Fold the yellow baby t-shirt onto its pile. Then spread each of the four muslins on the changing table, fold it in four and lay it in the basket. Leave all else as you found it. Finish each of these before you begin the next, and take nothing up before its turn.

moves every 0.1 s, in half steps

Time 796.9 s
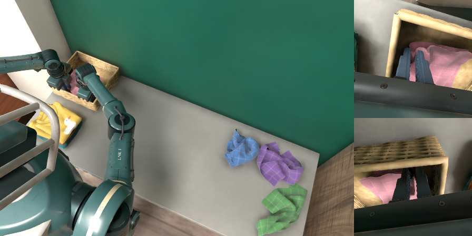C561 R421777428486598512465506407008e468713358 L392778438500600505538495592006e332700397

L500500500
hold
R500500500
hold
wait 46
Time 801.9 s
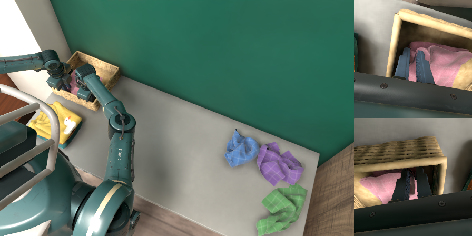C561 R421777428486598512465506407013e469713358 L392778438500600506538495592012e332700397

R499494498 L500492500
R498486494 L499484498
R498478494 L499474498
R498470494500500500505 L499464498500500500505e496478500
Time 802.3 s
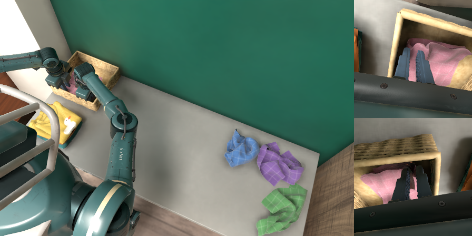C561 R421774427486598512465506407014e471712359 L392774438500600506538494592012e331699397

R499454494 L499450498502500499500
R500438496502500499507 L497438499504500498510
R498430494503500497500 L499432498504500498500
R498430494503500497500 L499432498504500498500
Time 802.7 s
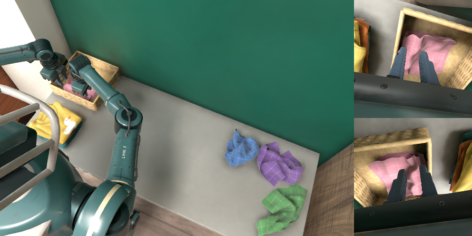C561 R420760426487598514465509407025e475707360 L392761437502600508538492592024e328694396

R499444494 L498442496
R501460493502498499500 L498452496500500500503
R506468489502494499500 L498458494
R510468487501492497503 L496460495
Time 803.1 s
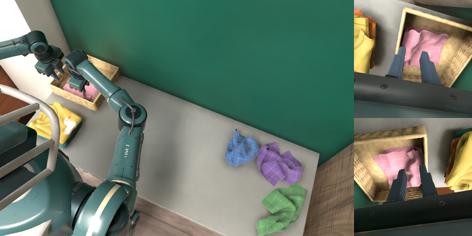C561 R421751424488598515468510406026e478702360 L391750436502600509538491592027e326690395

R513470486499488498500 L496460495
R519474483498486496500 L497462493
R524476481500484496500 L499464492
R528476479502480495500 L496466491501500502503e499482498
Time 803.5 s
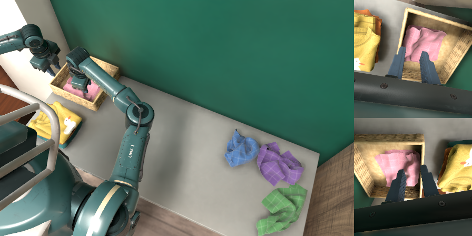C561 R425745420489598514479512403028e484699360 L391742435502600509538491592027e325688394

R532478478502478495500 L496468491
R533480475499476494503 L495470489
R537484474499474492500 L495476489
R540484472501472491500 L493478490
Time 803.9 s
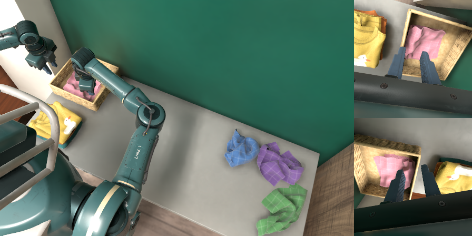C561 R433741414492599513498513401031e493696358 L390736433501600509538491592030e324685393

R546488470501470493500 L495480487501500502500
R548490469499466494500 L494484485
R549494466499464492500 L495490487
R547496467499466492500 L495494487
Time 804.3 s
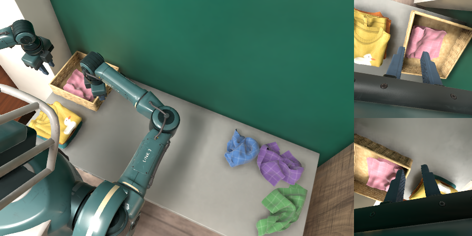C561 R443739407494599512524513404031e503695354 L389733430500600510538491592030e322684391

R531498480499480494500
R512500493
L498502501
hold
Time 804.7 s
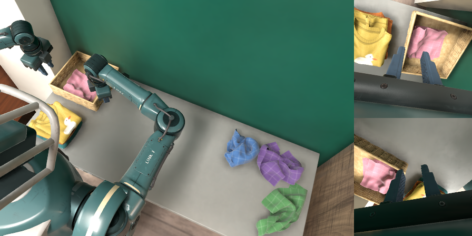C561 R446739405495599512530513405031e507695353 L388732429500600509538491592030e321684391

R504500498500498500500
R528496488499486498500
R554492479500474496500
R567490474500468496500
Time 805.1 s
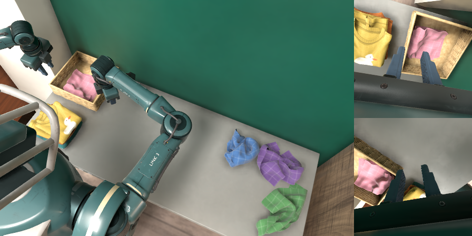C561 R454738402496599512542512410031e512694350 L388733429500600509538491592030e321684391

R567492474500468496503
R567494474500468496500
R565494474498468496500
R565496475498468494500
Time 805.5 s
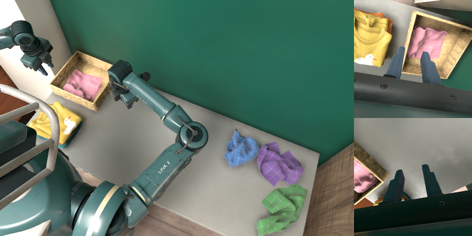C561 R469736397496599511563511423034e523694341 L388733429500600509538491592030e321684391

R565496475499470494500
R565496474500468496500
R563496475498468496500
R565498475498468496500
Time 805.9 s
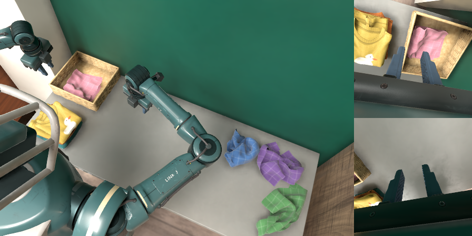C561 R483735391497599510580508441034e532694332 L388733429500600509538491592030e321684391

R563498475500468496503
R563498475500468496500
R562500476498470496500
R562500476498470496500
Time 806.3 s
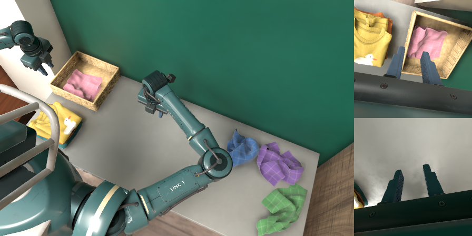C561 R497735386498600509592506461037e539694321 L388733429500600509538491592030e321684391

R562500476498468496500
R562500476498468496500
R562500476498468496500
R560500477498468496500
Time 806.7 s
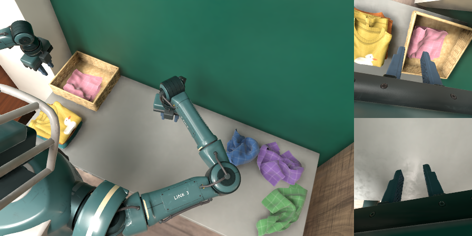C561 R510735380498600508599503485037e544694311 L388733429500600509538491592030e321684391

R560500477498468496500
R560500479500468496500
R560502479500468496500
R558504478498468496500
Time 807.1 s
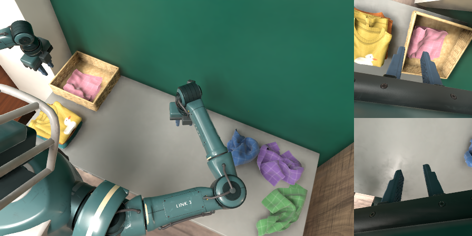C561 R523735376500600508600500509037e547694302 L388733429500600509538491592030e321684391

R558506478498468496500
R558508478498468496500
R559510479498468496500
R557512480499468498500
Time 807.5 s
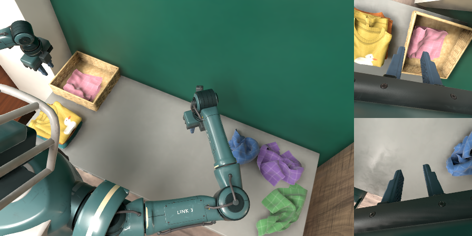C561 R536737371500600507594498533037e548695295 L388733429500600509538491592030e321684391

R556514478497468499500
R556516478497468497500
R556518478498468496500
R556518478499468498500
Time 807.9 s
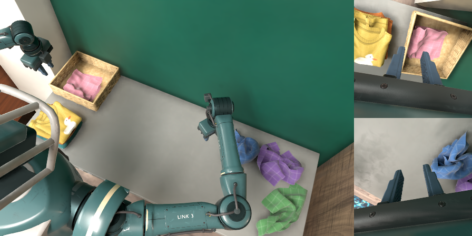C561 R548741366500600505584497555037e549696289 L388733429500600509538491592030e321684391

R557520480499468498500
R555520481498468496500
R554522479498468496500
R554524479497468499500
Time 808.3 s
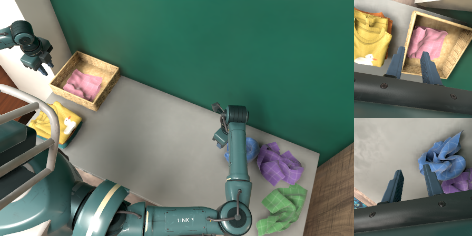C561 R560746362501600505568496573037e549696286 L388733429500600509538491592030e321684391

R555524481497468499500
R555524481499468498500
R553526482499468498500
R553526482499468498500
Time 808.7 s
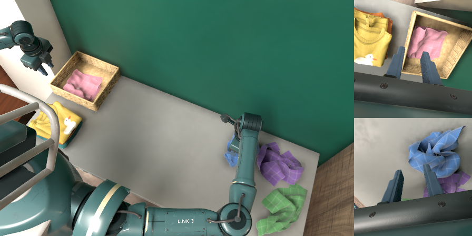C561 R572751358501600504549496587037e549698284 L388733429500600509538491592030e321684391

R547524482497468499500
R528514490499480498500
R510506498
R502500499
hold
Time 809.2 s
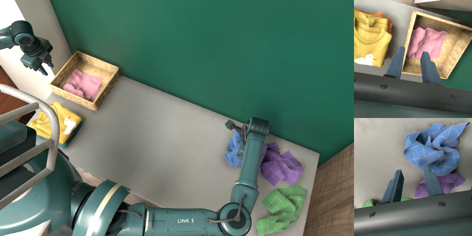C561 R577754356501600503538496593037e549698284 L388733429500600509538491592030e321684391

R500500504
R495502530
R493504555
R492506569502500499500e494502563
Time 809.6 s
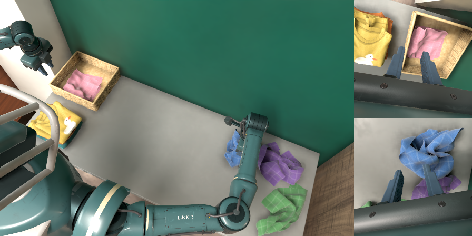C561 R576754362501600503538496593037e549699290 L388732429500600509538491592030e321684391

R492506569e491496560
R492506569503500497500e489502566
R492504569 L500498500
R492506569502500499500
